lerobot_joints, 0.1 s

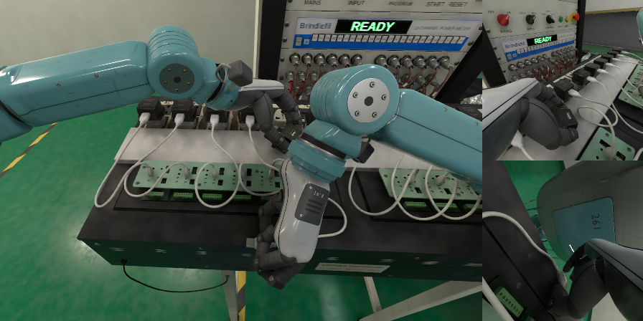R joints 86 29 -66 118 115 -85 -101, 349 -15 -6, 9 50 -86, -100 3 -9, 16, tips 17 26 106, 17 69 108, 6 44 74. L joints 101 28 -82 103 81 -46 61, 527 -68 41, -30 -55 -78, -88 48 0, 31, tips 16 -24 124, 20 -69 125, 5 -70 125. Torso joints 160. Camera 214 3 325, 66 3 -75, 4 -100 0
{"right_j1.pos": 85.7, "right_j2.pos": 28.6, "right_j3.pos": -66.2, "right_j4.pos": 118.5, "right_j5.pos": 115.0, "right_j6.pos": -85.0, "right_j7.pos": -100.5, "right_grip.pos": 16, "right_thumb_x.pos": 17.5, "right_thumb_y.pos": 25.7, "right_thumb_z.pos": 105.9, "right_index_x.pos": 17.0, "right_index_y.pos": 68.7, "right_index_z.pos": 107.5, "right_middle_x.pos": 6.3, "right_middle_y.pos": 43.6, "right_middle_z.pos": 74.0, "left_j1.pos": 100.9, "left_j2.pos": 28.1, "left_j3.pos": -81.8, "left_j4.pos": 102.5, "left_j5.pos": 80.9, "left_j6.pos": -45.5, "left_j7.pos": 61.2, "left_grip.pos": 32, "left_thumb_x.pos": 15.7, "left_thumb_y.pos": -24.2, "left_thumb_z.pos": 124.0, "left_index_x.pos": 20.0, "left_index_y.pos": -69.1, "left_index_z.pos": 125.0, "left_middle_x.pos": 4.5, "left_middle_y.pos": -70.4, "left_middle_z.pos": 125.0, "t1.pos": 160.2}

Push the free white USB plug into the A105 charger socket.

{"right_j1.pos": 85.6, "right_j2.pos": 28.7, "right_j3.pos": -66.2, "right_j4.pos": 118.5, "right_j5.pos": 115.0, "right_j6.pos": -85.0, "right_j7.pos": -100.5, "right_grip.pos": 16, "right_thumb_x.pos": 17.2, "right_thumb_y.pos": 25.7, "right_thumb_z.pos": 105.8, "right_index_x.pos": 16.9, "right_index_y.pos": 68.9, "right_index_z.pos": 107.6, "right_middle_x.pos": 5.8, "right_middle_y.pos": 43.7, "right_middle_z.pos": 74.2, "left_j1.pos": 100.9, "left_j2.pos": 28.1, "left_j3.pos": -81.8, "left_j4.pos": 102.5, "left_j5.pos": 81.0, "left_j6.pos": -45.5, "left_j7.pos": 61.2, "left_grip.pos": 16, "left_thumb_x.pos": 17.7, "left_thumb_y.pos": -51.2, "left_thumb_z.pos": 115.0, "left_index_x.pos": 20.0, "left_index_y.pos": -50.1, "left_index_z.pos": 119.0, "left_middle_x.pos": 4.5, "left_middle_y.pos": -58.6, "left_middle_z.pos": 122.0, "t1.pos": 160.2}
